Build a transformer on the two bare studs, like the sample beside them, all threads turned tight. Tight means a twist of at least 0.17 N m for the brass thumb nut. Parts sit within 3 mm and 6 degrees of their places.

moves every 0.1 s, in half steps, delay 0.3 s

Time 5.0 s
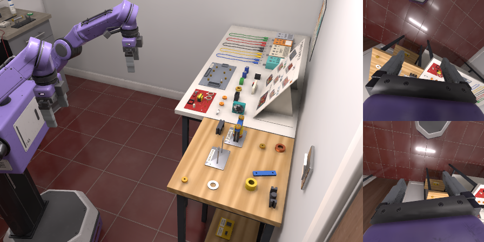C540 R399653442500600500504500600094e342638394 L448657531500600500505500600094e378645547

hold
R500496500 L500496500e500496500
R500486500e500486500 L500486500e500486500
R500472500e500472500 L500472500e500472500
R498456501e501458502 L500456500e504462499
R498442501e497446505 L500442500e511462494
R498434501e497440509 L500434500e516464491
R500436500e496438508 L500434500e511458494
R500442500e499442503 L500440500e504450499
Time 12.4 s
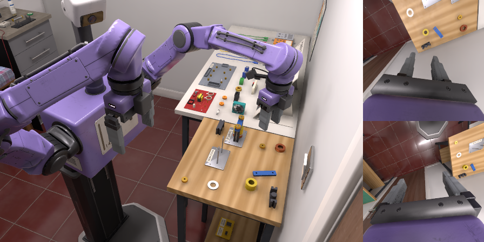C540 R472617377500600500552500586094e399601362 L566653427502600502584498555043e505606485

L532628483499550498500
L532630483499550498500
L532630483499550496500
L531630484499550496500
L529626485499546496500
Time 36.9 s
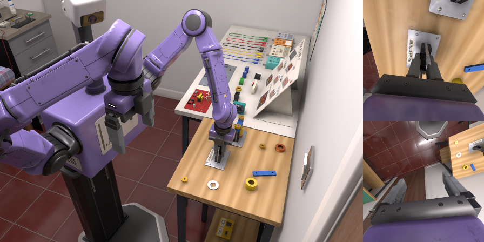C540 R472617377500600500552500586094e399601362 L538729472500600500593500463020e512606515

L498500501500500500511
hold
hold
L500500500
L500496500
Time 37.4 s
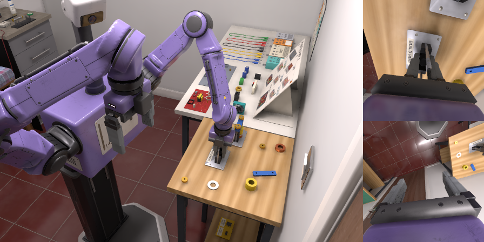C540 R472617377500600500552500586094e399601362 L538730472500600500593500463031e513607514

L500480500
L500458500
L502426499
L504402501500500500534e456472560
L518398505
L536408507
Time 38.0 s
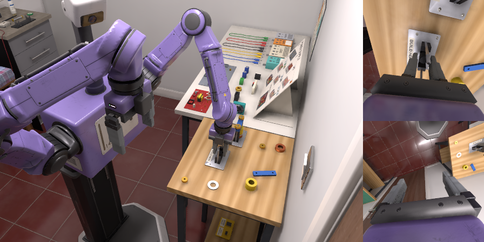C540 R472617377500600500552500586094e399601362 L538726472500600500593500463031e511606516

L565434513
L592456517
L612480523
L624494526
L626504527
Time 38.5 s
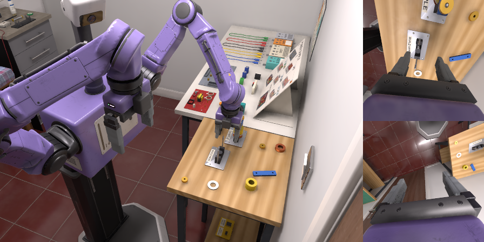C540 R472616377500600500552500586094e399601362 L543708473500600500593499463065e504602527

L626508527
L626520525
L623532524
L619548523
L614558522
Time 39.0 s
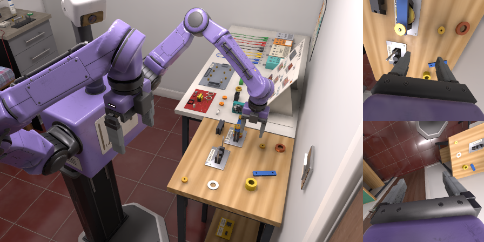C540 R472617377500600500552500586094e399601362 L571706479499600500593500463065e514610527

L608564522
L599564521499500498500
L579554517
L558540511
L533522504
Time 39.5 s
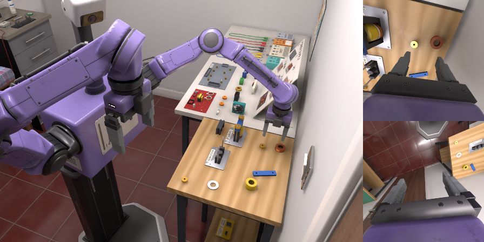C540 R472617377500600500552500586094e399601362 L596717484499600500593501463065e527626520

hold
hold
hold
hold
L500514500
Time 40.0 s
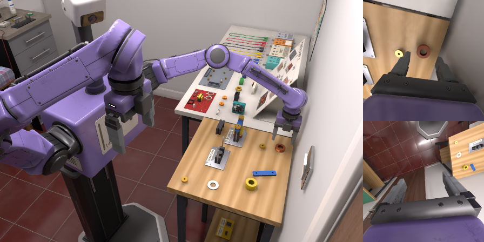C540 R472617377500600500552500586094e399601362 L606723487499600500593500463065e533639514

L500530500
L500546500
L500554500
L500550500
L498542501
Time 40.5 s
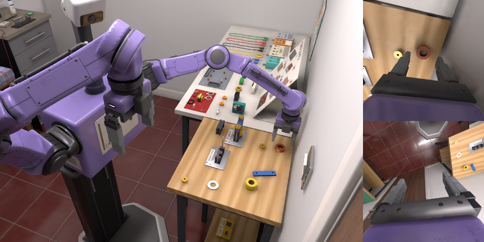C540 R472617377500600500552500586094e399601362 L606726486500600500593500463065e533639514

L498524501
hold
hold
hold
hold
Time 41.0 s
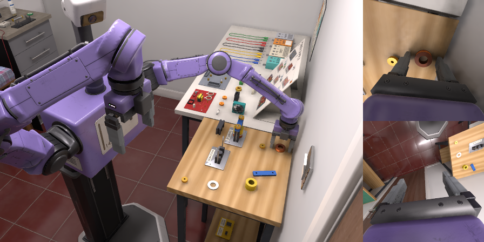C540 R472617377500600500552500586094e399601362 L606735486500600500593500463065e534645513

L500500500500500500460
L500500500500500500460
L500500500500500500460
L500500500500500500490
L500496500500500500490
L496480499500500500490
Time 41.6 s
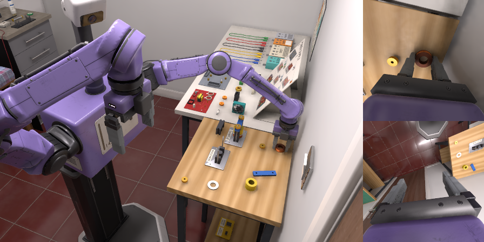C540 R472617377500600500552500586094e399601362 L606735486500600500593500463042e534645513

L489458497
L475424495
L460400492e471420534
L441388487e461408542
L426392484e453408544
L408406481
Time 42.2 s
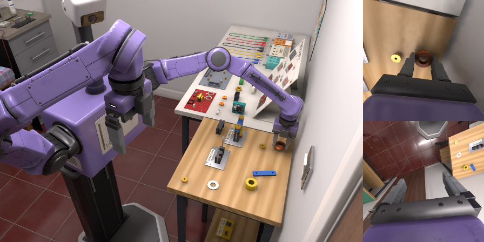C540 R472617377500600500552500586094e399601362 L605731486500600500593500463042e533639514

L395420479
L381442475
L374458473
L369476472
L368488473
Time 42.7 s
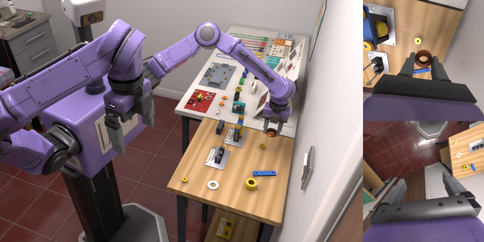C540 R472617377500600500552500586094e399601362 L588708483501600500593499463042e522620524

L365496472
L368500473
L376502474e453466504
L392508478
L419524482
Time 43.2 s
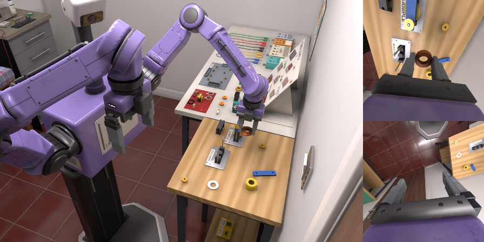C540 R472617377500600500552500586094e399601362 L561702477501600500593499463042e509606529

L446544488
L473572494
L489592497
L497588499
L500570500
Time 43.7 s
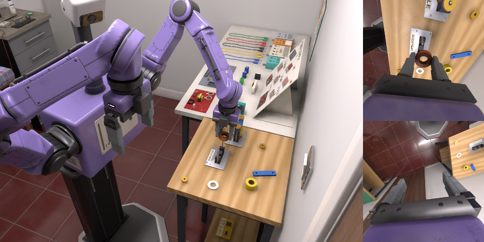C540 R472616377500600500552500586094e399601362 L539706472500600500593500463042e502600528

L500542500
L498522501
L498508501
hold
hold
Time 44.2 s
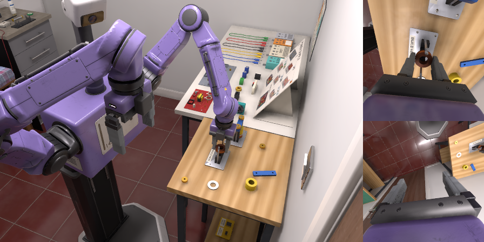C540 R472617377500600500552500586094e399601362 L538722472500600500593500463042e509604520

hold
L500500500
L500502500
L500506500
L500510500
L500512500
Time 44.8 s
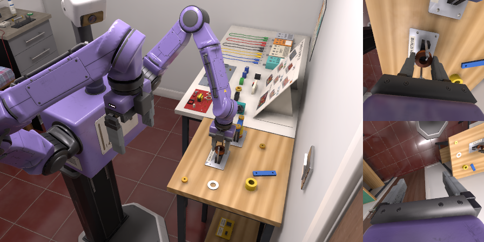C540 R472617377500600500552500586094e399601362 L538723472500600500593500463042e510605519

L500512500
L500512500
L500514500
L500514500
L500514500
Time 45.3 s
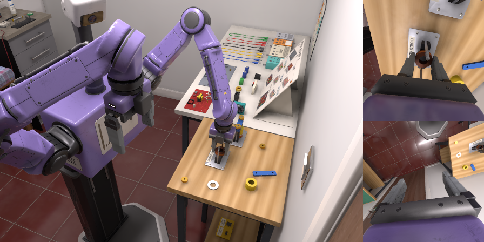C540 R472617377500600500552500586094e399601362 L538725472500600500593500463042e511605518

L500512500
L500512500
L500512500
L500512500
L500510500
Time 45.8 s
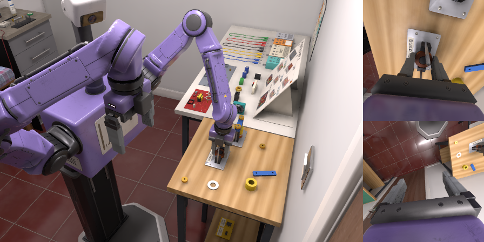C540 R472617377500600500552500586094e399601362 L538729472500600500593500463042e513607516

hold
hold
hold
L500500500500500500511
hold
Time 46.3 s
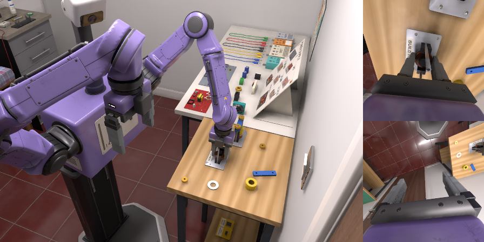C540 R472617377500600500552500586094e399601362 L538731472500600500593500463042e514608514

L500498500
L498482501e492494515
L498460501e482486529
L500430500e466476544
L500406500e453468551
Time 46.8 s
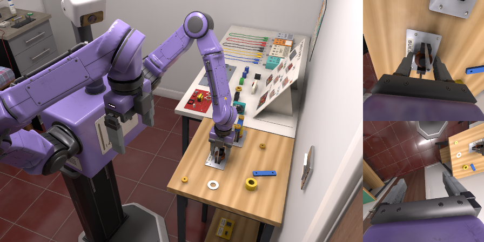C540 R472617377500600500552500586094e399601362 L538731472500600500593500463053e514608514

L498400494e452470547
L495408485500500500512e458474532
L491434465e473482502
L486456444e488488475
L481486420e506494439
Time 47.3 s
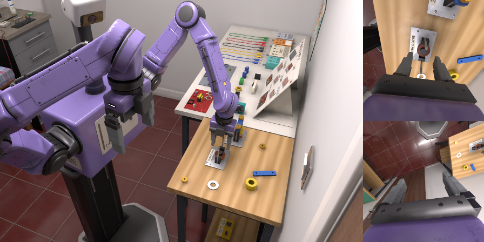C540 R472616377500600500552500586094e399601362 L538714471500600499593500463055e506602523

L475512401e517502415
L473542397e528514397
L472564400e530526390
L475576409500500500500e529536392
L478576419
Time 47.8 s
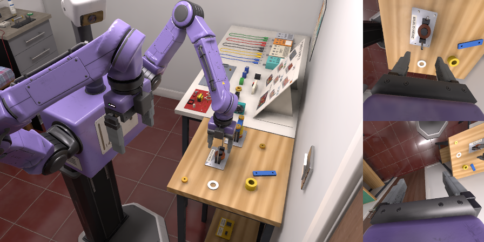C540 R472617377500600500552500586094e399601362 L534708457500600500593500463065e504600516

L482564437
L487546454
L492526475
hold
L499504498
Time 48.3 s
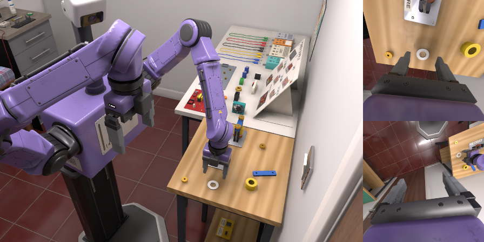C540 R472617377500600500552500586094e399601362 L530722440500600501593500463065e510607494

hold
hold
L500512500
L500524500
L499540503
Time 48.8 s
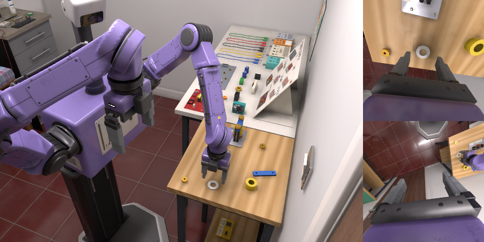C540 R472617377500600500552500586094e399601362 L529725437500600500593500463065e510609490

L501546502
L499546503
L500536500
L500522500
hold
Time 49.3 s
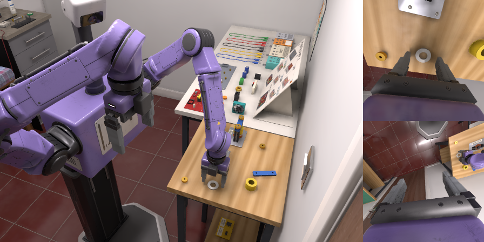C540 R472617377500600500552500586094e399601362 L529732437500600500593500463065e512611487

hold
hold
L498500501500500500460
L498500501500500500460
L500500500500500500460
L500500500500500500490
